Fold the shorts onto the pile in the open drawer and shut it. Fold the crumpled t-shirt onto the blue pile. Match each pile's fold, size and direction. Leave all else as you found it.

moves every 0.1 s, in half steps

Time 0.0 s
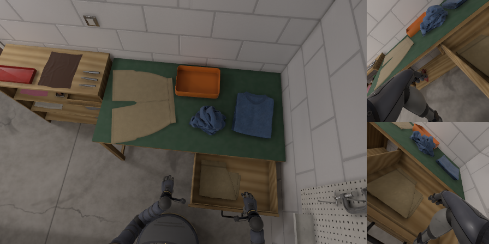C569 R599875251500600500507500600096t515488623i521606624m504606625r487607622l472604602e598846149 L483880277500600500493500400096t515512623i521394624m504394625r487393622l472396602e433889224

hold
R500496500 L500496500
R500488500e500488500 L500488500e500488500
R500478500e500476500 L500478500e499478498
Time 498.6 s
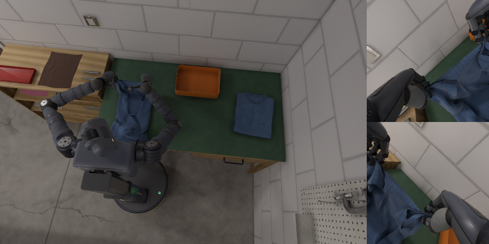C569 R438843450497598520487479597002t515534624i522551626m503551628r487547621l473549610e490846371 L383843454506598519473520406000t520454621i521439627m505446624r488451621l472449610e300806388

B450500500
B443500500
B439500499
B438500499
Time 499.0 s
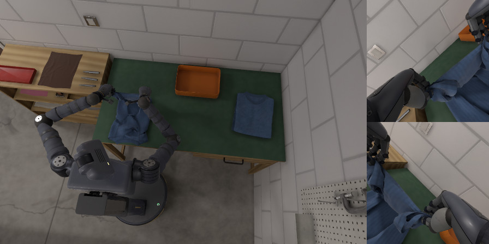C569 R436842424497598521487479597002t515534624i522551626m503551628r487547621l473549610e488846347 L381842428506598520473520406000t520454621i521439627m505446624r488451621l472449610e298806364

B441500499
B446500500
R501502502 B454500500
B464500500
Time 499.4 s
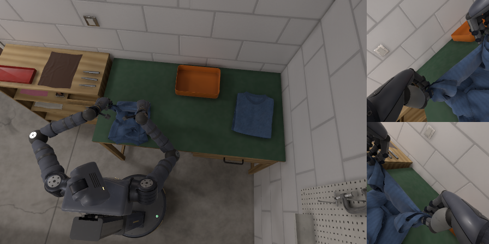C569 R434842400497598521487479597002t515534624i522551626m503551628r487547621l473549610e486846323 L380842405506598520473521406000t520454621i521439627m505446624r488451621l472449610e297806340

B477500500
B490500500
hold
hold
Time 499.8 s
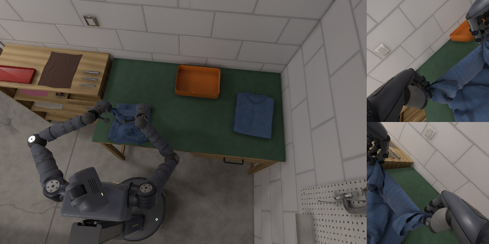C569 R434843397497598521487479597002t515534624i522551626m503551628r487547621l473549610e486846316 L379842401506598520473520406000t520454621i521439627m505446624r488451621l472449610e296806334

hold
hold
hold
hold
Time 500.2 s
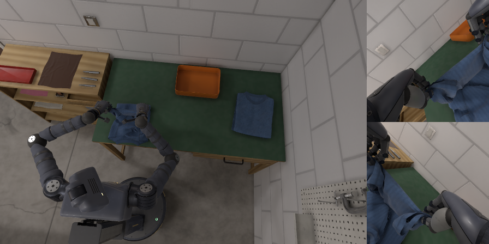C569 R434842397497598521487479597002t515534624i522551626m503551628r487547621l473549610e486846316 L379842401506598520473521406000t520454621i521439627m505446624r488451621l472449610e296806334

hold
hold
hold
hold
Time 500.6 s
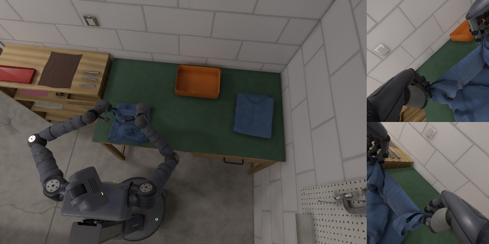C569 R434842397497598521487479597002t515534624i522551626m503551628r487547621l473549610e486846316 L379842401506598520473520406000t520454621i521439627m505446624r488451621l472449610e296806334

hold
hold
hold
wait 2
R499504491 L499504491
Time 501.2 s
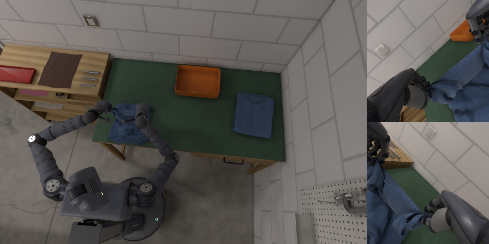C569 R434842397497598521487479597002t515534624i522551626m503551628r487547621l473549610e486846316 L379842401506598520473520406000t520454621i521439627m505446624r488451621l472449610e296806334

R499510482 L499510482
R498518473502500499500 L497518472502500499500
R497522467503500501500 L496524465504500500500
R496530458503500501500 L494530459
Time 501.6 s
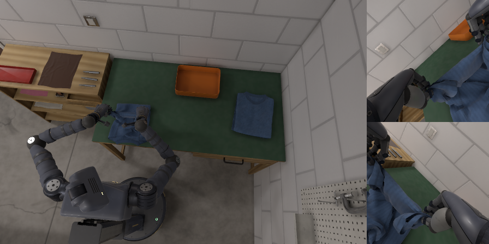C569 R434845393497598522487478597002t515534624i522551626m503551628r487547621l473549610e487850312 L379845397506598521473522406000t520454621i521439627m505446624r488451621l472449610e294808332

R497536455503500501500 L495536456502500499500
R495540456503500501500 L495540456503500498500
R496542458 L495542456
R497544460 L494544459
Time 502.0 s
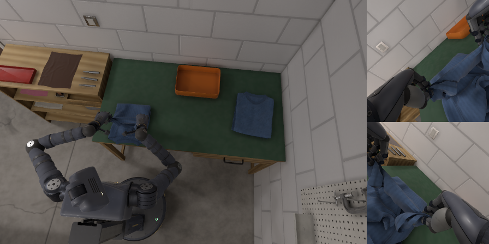C569 R433855382497597524487476596002t515534624i522551626m503551628r487547621l473549610e490856302 L378855386507597523473524407000t520454621i521439627m505446624r488451621l472449610e290814327

R495546461 L495546461e491518485
R497548464 L496548465e491518485
R497550467 L497550467e495522484
R497552472497500499500 L497552472497500502500e497522488
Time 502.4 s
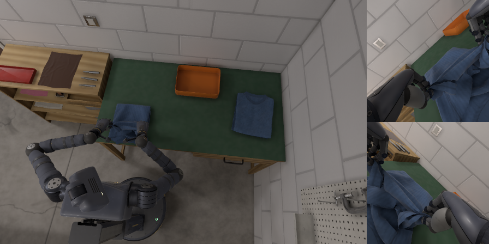C569 R432865374497597524487476596002t515534624i522551626m503551628r487547621l473549610e492861293 L377865378507597523473524407000t520454621i521439627m505446624r488451621l472449610e288818323

R497552476495500499500 L497554476495500503500e502522492
R496550481492500498500 L497550483494500501500e503518493
R497544488492500498500 L498544485492500502500
R499532491493500500500 L497532490
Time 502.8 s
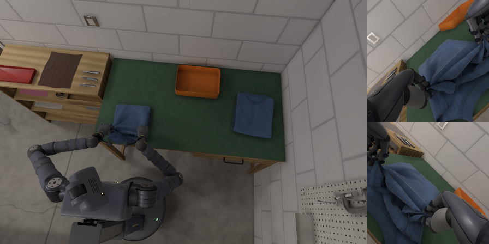C569 R431876370498598519487481597002t515534624i522551626m503551628r487547621l473549610e492863287 L376876373505598518472519406000t520454621i521439627m505446624r488451621l472449610e288822322

R500522493 L499522494497498502500
R501512497
L500502500
hold
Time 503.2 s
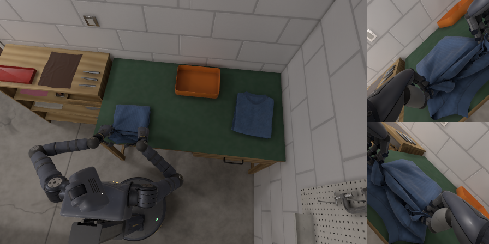C569 R431879369498598518487482597002t515534624i522551626m503551628r487547621l473549610e492864286 L376879373504598517473518405000t520454621i521439627m505446624r488451621l472449610e289824322

hold
R499500498t506546475i496473486m502483490 L499500498t501469481m500511495
R500500496t504533485i498485493m501494494r499509502l498507501 L501500497t499482491i499519492m499502498r499492502l498492501
R499498494t501503498i499510500m500516500r498522502l497522502 L501498495t496511502i500496498m499485501r499481502l498480502
R497498495497500499500t499479500i498525500m500526498r498530502l499530501 L501498495499502498500t495532504i501481499m499475501r499470500l500471500
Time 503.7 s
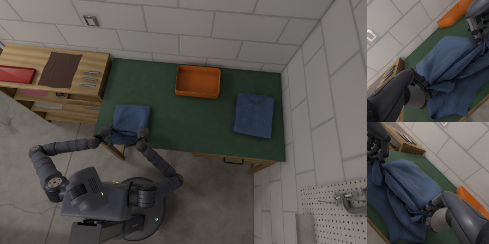C569 R431879368498598518487482598003t516536624i527552626m503556627r486555623l471556611e492864285 L376879372504598517473518405000t519455621i520438626m504442625r487443623l470441611e289824322

R498498497t499472500i495530499m501528498r500527499l501527499 L501498497t496537503i501478498m500477500r501477499l502475499
R498498497t499472500i496528497m501519498r502515498 L501498497498500501500t498530502m500483500r501487499l502485498
R498498497t500489499i498513498r502508498l502508498 L502498496t500511500i500493500m500493500r501493499l501493499
R498498497t500499500i499503500m500502500 L502498496
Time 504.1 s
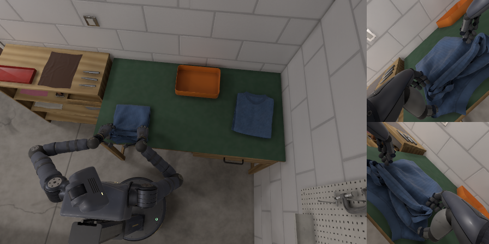C569 R430879367498599517487483598060t515509624i521585624m504583625r487581622l472583610e492864286 L376879371504599516472517405059t515491625i521417625m504418625r488420622l472416610e289824322

R498498497 L502498496t500498500
R497498495 L501498495i500501500
hold
R498500497498500501500i500499500 L501498497
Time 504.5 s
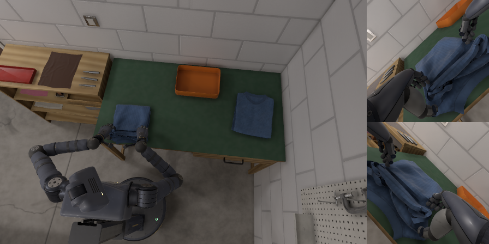C569 R430878367498599517487483598057t515511624i521583625m504583625r487583621l473585609e492864285 L377879371504599516472517405057t515489625i521418626m504417626r488417622l472415610e289824322

R500498496 L501498497
R500498496 L502498496
R498498497 L501498495497500499500
R498498497
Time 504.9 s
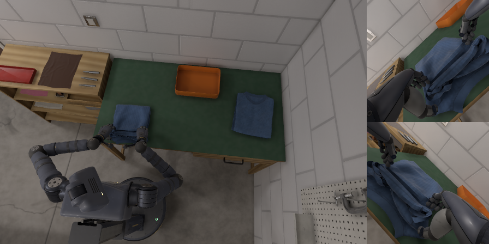C569 R430878366498599516487484598057t515511624i521582625m504583625r487583621l473585609e492864285 L377878370505599515472516405056t515489625i521418625m504417626r488417622l472415610e289824322

R498498497 L501498497
R498500497499498498500
R498500497 L501500497
hold
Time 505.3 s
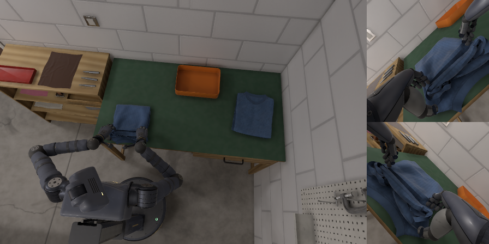C569 R429878365498599515486485598057t515511624i521582625m504583625r487583621l473585609e492864285 L377878369505599515472516405056t515489625i521418625m504417626r488417622l472415610e289824322

hold
hold
R499500503t500494500i500506500m500506500r500506500l500504500 L501500502t500505500i500494500m500495500r500495500l500495499
R498500504498500501500 L502500503500502500500
R497500507 L504500507
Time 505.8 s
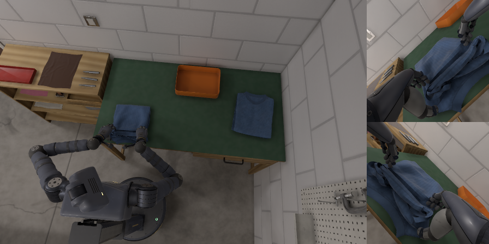C569 R429878365498599515486485598065t515507624i521587625m504587625r487587622l473589609e491864286 L378878369505599515472516405063t515492625i521414626m504414626r488413622l472411609e289824322

R498502508498498501500i500502500l500502499 L505502509498502501500
R498506508498496501500l500502499 L505506509498504501500l501500500
R497510507 L505508509498504501500
R498512504500498500500 L502510503
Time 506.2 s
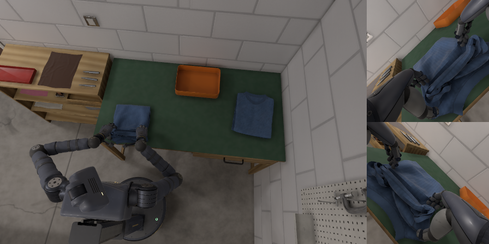C569 R428879367497599514484486598068t515505624i521588625m504588625r487589621l473591608e491864287 L378879371504599513470514406067t515494625i521412625m504413625r488412622l473410609e290824323

R498512501 L500512500
R500514500 L500516500
R500514500 L502516499
R500514500 L500512500
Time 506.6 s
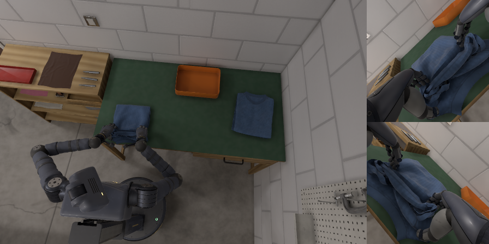C569 R428882367497599514484486598068t515505624i521588625m504589625r487589621l473591608e491864286 L379882371504599513469514406067t515494625i521412625m504413625r488412622l473410609e291825323

R500512500 L500510500
R500508500 L500508500
R500506500 L500506500
hold
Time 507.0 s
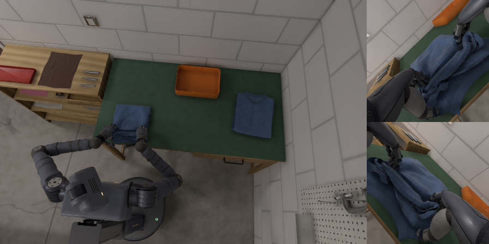C569 R428884367497599514484486598069t515505624i521589625m504589625r487589621l473591608e491865285 L379884371504599513469514406067t515494625i521412625m504413625r488412622l473410609e291826322

hold
R502502499
hold
Lm500499500
R500502500m500499501
hold
L500502500
L500504500
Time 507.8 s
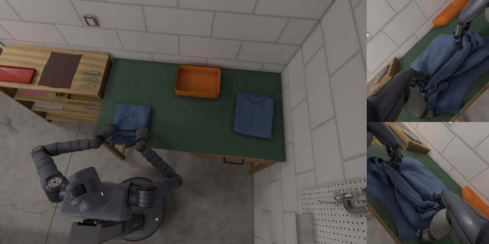C569 R428884367497599514484486598069t515505624i521589625m504589626r487589621l473591608e491865285 L379884371504599513469514406067t515494625i521412625m504412625r488412622l473410609e291826322

R500504500i501499501 L500504500
Rm500498500
L500504500
Li500501500
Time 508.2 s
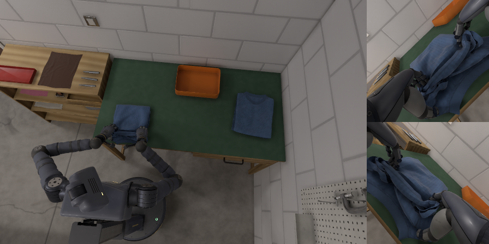C569 R428884367497599514484486598069t515505624i522589626m504589626r487589621l473591608e491865285 L379885371504599513469514406067t515494625i521412625m504412625r488412622l473410609e291826322

R500504500 L500504500
Ri499500499m499499499 L500504500
L501506502
Lm501501500
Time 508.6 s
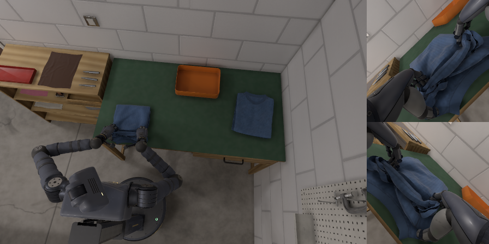C569 R428885367497599514484486598069t515505624i521589625m503589625r487589621l473591608e491865285 L379885371504599513469514406068t515495624i521412625m504412625r488412622l473410609e291827322

R501504502m500499500 L500506500m501501499
hold
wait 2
Rt500505500i500495500m500495500r500496500l500493501 Lt500496500i500504500m499504501r500504500l499505501
R500502500i500494500r500495500l500492501 Li500505500m499505501r500505500l499506500
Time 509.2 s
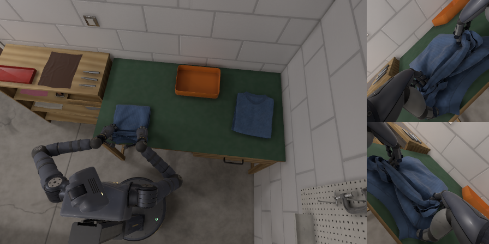C569 R428885367497599514484486598068t515506624i521588625m504588625r487588621l473589609e491865285 L379885371504599513469514406067t515494624i521413625m505413625r488413622l473411609e291827322

R500504500t500505500i500494500r500495500 L498508501t500495500i500505500r500505500l500506500
Rt500505500i500494500m500495500r500495500l500495500 Li500505500m500505500r500505500l500504500
Rt500505500i500495500r500495500l500495500 L498506501i500505500m500505500r500505500l500505500
R499504503i500495500m500495500r500495500l500495500 Lt500495500i500505500m500505500r500505500l500505500
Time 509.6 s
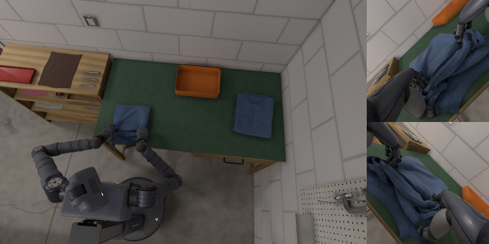C569 R428885367497599514484485598058t515511624i521583625m504585625r487583621l473581609e491865284 L379885371504599513469514406061t515494624i521418625m504418625r488418622l472418609e291827322

Rt500504500i500495500m500495500r500495500l500495500 Lt500494500i500505500m500505500r500505500l500505500
Rt500504500i500495500r500495500l500495500 Li500505500m500505500r500505500l500505500
R500504500t500504500i500495500m500495500r500495500l500495500 Lt500499500i500505500m500505500r500505500l500505500
Rt500504500i500495500r500495500l500495500 Li500505500m500505500r500505500l500505500
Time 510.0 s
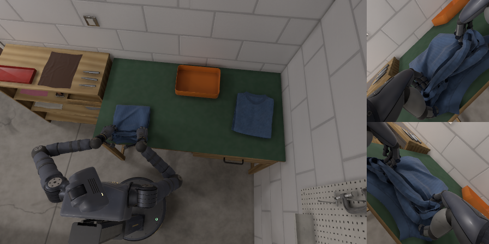C569 R428885367497599514484485598048t515516624i521578625m504581625r487576621l473574609e491865284 L379885371504599513469514406055t515493624i521423626m504424625r488425622l472425609e291827322

Rt500504500i500495500m500495500r500495500l500495500 Li500505500m500505500r500505500l500505500
Rt500504500i500495500r500495500l500495500 Li500506500m500505500r500505500l500505500
Rt500504500i500495500m500495500r500495500l500495500 L500506500i500506500m500506500r500505500l500505500
Rt500504500i500495500r500495500l500495500 Li500506500m500506500r500505500l500505500
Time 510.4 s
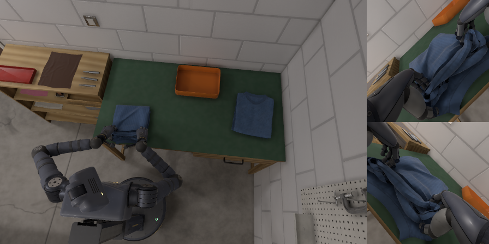C569 R428885367497599514484485598041t515520624i521574625m504579625r487570622l473568609e491865284 L379885372504599513469514406051t515494624i521428626m504429626r488431622l472431609e291827322

Rt500504500i500495500m500495500r500495500l500495500 Li500506499m500506499r500505500l500505500
Rt500504500i500494500r500495500l500495500 Li500507499m500506499r500505500l500505500
Rt500505500i500494500m500495500r500495500l500495500 Li500506500m500506500r500505500l500505500
Rt500505500i500493500m500495500r500495500l500495500 L500508500r500505500l500505500
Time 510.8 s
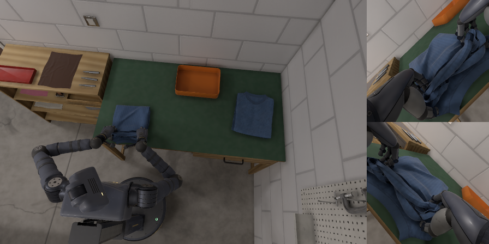C569 R428885368497599515484485598033t515524625i521570626m504576625r487564622l473562609e491865284 L379885372504599513469514406045t515494624i521434625m504435625r488438622l472437609e291827322

R499506498t500505500i500493499r500495500l500495500 Li500505500m500505500r500505500l500505500
Rt500505500i500492499m500495500r500495500l500495500 L499506498i500507499m500506499r500505500l500505500
Rt500505500i500492499m500495500r500494500l500495500 Li500507499m500507499r500505500l500505500
R499504498t500505500r500494500l500495500 L499508498i500506499m500506499r500505500l500505500
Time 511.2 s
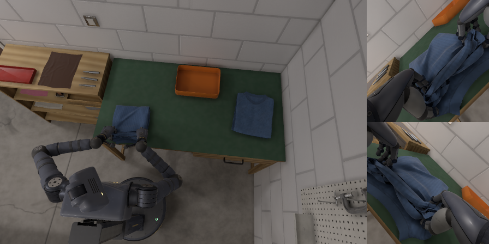C569 R428885368497599515484485598025t515529625i521565626m504573625r487558622l472556609e491865284 L379885372504599513469514406040t515494624i521439625m504439626r488444622l472444609e291827322

Rt500506499i500498499m500495500r500494500l500495500 Li500505500m500506500r500505500l500505500
Rt500507499m500495500r500494500l500495500 Li500505500m500506500r500505500l501505500
Rm500495500r500494500l500496500 Li500506500m500506499r500505500l501505500
Rt500505500m500494500r500494499 Li500507499m500502499r500505500
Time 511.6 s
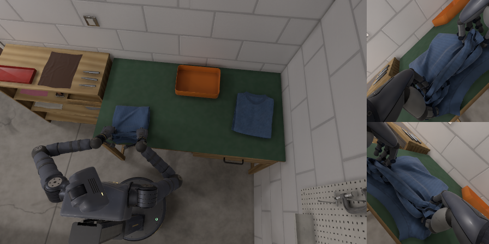C569 R428885367497599515484485598018t515534625i521565625m504569626r487552622l472550609e491865284 L379885372504599514469514406036t515494624i521443626m504443627r488450622l472450609e291827322

Rt500505500i500499500 Li500508499
Rt500506500m500494500 L499510498i500508499
Rt500508499m501499499 Lt500492500i500505499m500502499r500500499l500499500
Rt500509499i500499500 Lt501471497i499511495m501507497
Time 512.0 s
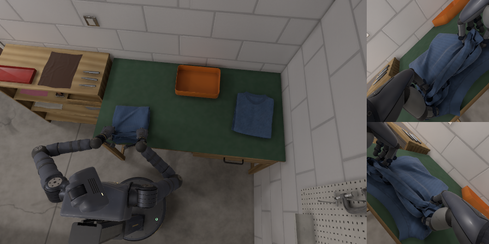C569 R428885367497599515484485598016t515536625i521566626m503567626r487548622l472549609e491865285 L379885372505599514469514406033t515494624i521449626m504443626r488453622l473451609e291827322

R500506500t500509499 Lt503454490i498518491m501512495
R500504500t501512496i499494498m500495499r501511500l500509500 L499508498t506446481i497524487m501517493r500500501
Rt504528487i499485495m500490497l500512500 Lt505459482i497521488m501516494l500501500
Rt506541475i499476491m500486495
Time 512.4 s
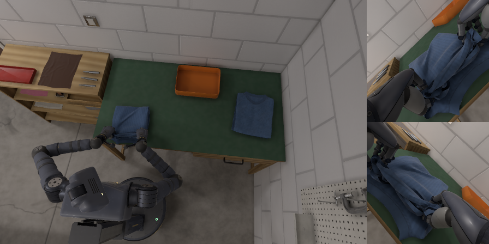C569 R428885367497599514484485598008t515543624i521565625m504567625r487556622l472556609e491865285 L379886372504599514469514406001t515470622i521454624m504453623r488452622l473451609e291827322

Rt507541473i499475490m501485494 L500508500t505462482m501513495
Rt507538475m501486495 L500510500t505460480
Lt505459480
hold
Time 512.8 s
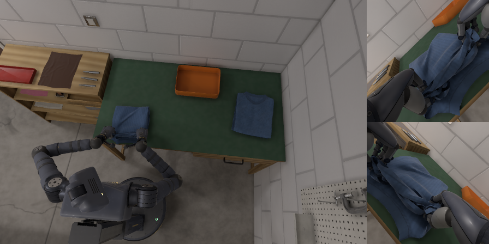C569 R428885367497599515484485598005t515546623i522565625m504567625r488560622l472561609e491865285 L379885372504599514469515406001t516470623i521454624m504454625r488453622l473451609e291827322

L499508498t505459479m501512493
hold
L500510500
R499506498
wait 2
L500508500
hold
R500508500
hold
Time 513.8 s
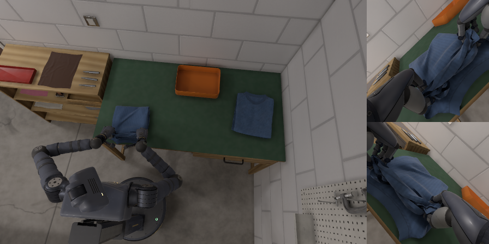C569 R428885367497599515484485598005t515546623i522565625m504567625r488560622l472561609e491865285 L379885372504599514469514406000t516469623i521454624m504454625r488453622l473451609e291827322

R499506498
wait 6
L499508498
hold
hold
hold
hold
R500508500
hold
hold
R499502498 L500504500
R500498500 L500498500
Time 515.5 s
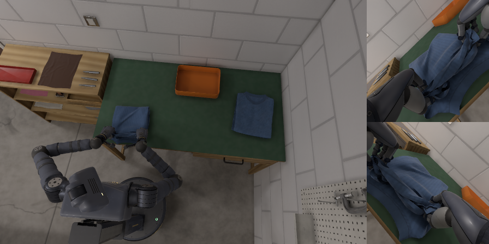C569 R428885367497599515484485598005t515546623i522565625m504567625r488560622l472561609e491865285 L379885372504599514469514406000t516469623i521453624m504454625r488453622l473451609e291827322

R500492500497498499500 L498490501
R501484502 L498484501
R502476503497500499500 L498476504500502500500
R502470503 L498470504
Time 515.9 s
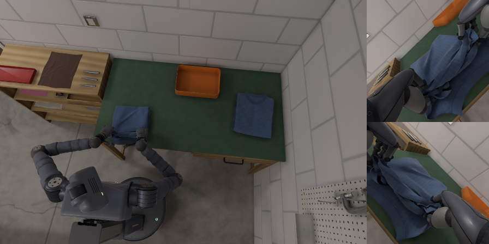C569 R428881368498599513483487598004t515546623i522564625m504566625r488560622l472561609e491864287 L378882372504599513469514406000t516469623i521453624m504454625r488453622l473451609e290825322

R500470504 L499468505
R501470506503500501500 L500470504502500499500
R502470508 L500470507
R502472508503500501500 L499472510502500499500
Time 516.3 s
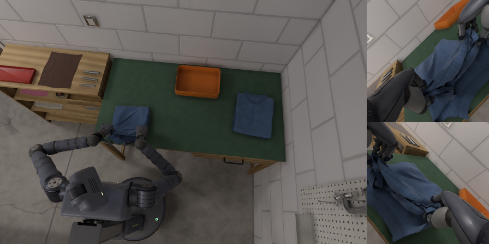C569 R429875369497599514483486598004t515546623i522564625m504566625r488560622l472561609e490863290 L378875373505599514469515406000t516469623i521453624m504454625r488453622l473451609e289822323

R501474509 L499476510502500499500
R502478508 L500480507502500499500
R501484506502500499500 L500484507503500501500
R500490504 L500490504
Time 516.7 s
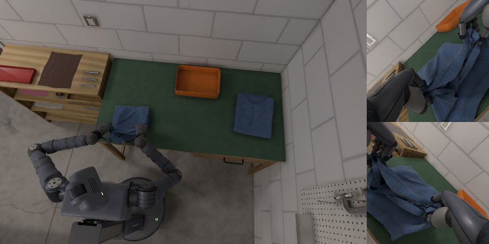C569 R429870371497599515483484597004t515546623i522564625m504566625r488560622l472561609e490862293 L378870375505599516469516406000t516469623i521453625m504454625r488453622l473451609e289821324

R501496502 L501494502502500499500
hold
hold
R500500500
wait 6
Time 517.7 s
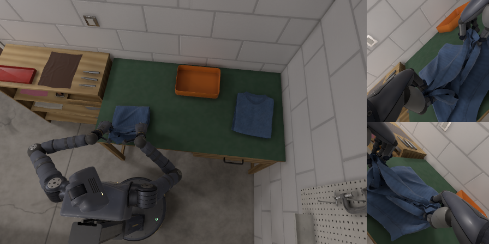C569 R429870371497599516483484597004t515546623i522564625m504566625r488560622l472561609e490862293 L378870376506598516469517407000t516468623i521453625m504454625r488453622l473451609e289820324

R502502496 L500502496
R502504492501498502500 L499506491
R502508487 L496510486e495498496
R502512485 L496512481500498500500
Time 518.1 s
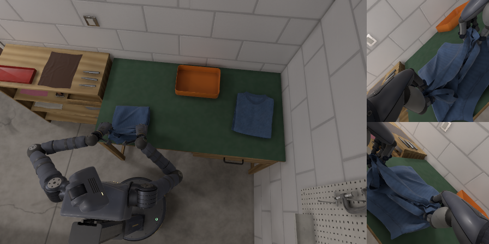C569 R430871369497599516482483597004t515546623i522564625m504566625r488560622l472561609e491862291 L378871373505598516469517407000t516468623i521453625m504454625r488453622l473451609e289821323

R503518482503500501500 L498516480t505460479
R503522482 L498522480
R503526482503500501500 L496524481502500499500
R502526485503500501500 L497524483503500498500
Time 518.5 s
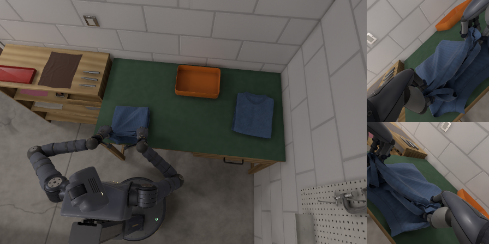C569 R430876366496598518482481597004t515546623i522564625m504566625r488560622l472561609e493863285 L377876369506598517470518406000t516468623i521453625m504453625r488453622l473451609e288823321

R502524487504500500500 L497522488
R501522490 L499520491503500501500
R501518495 L499518494
R502512496 L499512498502500499500
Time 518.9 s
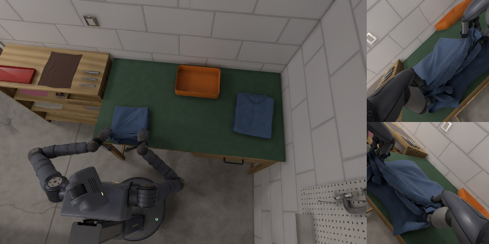C569 R430880364496598520482480596004t515546623i522564625m504566625r488560622l472561609e494865280 L377880368506598519470520407000t516468623i521453625m504453625r488453622l473451609e287826319

R501506497
hold
R500500500 L499500498
R500500500501500502500
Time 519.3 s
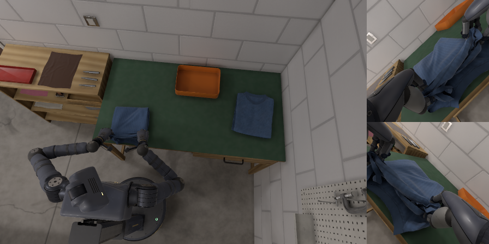C569 R430881364496598520482479596004t515546623i522564625m504566625r488560622l472561609e494865280 L377881368507598519470520407000t516468623i521453625m504453625r488453622l473451609e287826318

hold
hold
hold
R501498497 L499498498
Rt505529482i498481493m500490496r500502500l500503500 L500498496t504467485i498517491m501506495r499496500l498495501
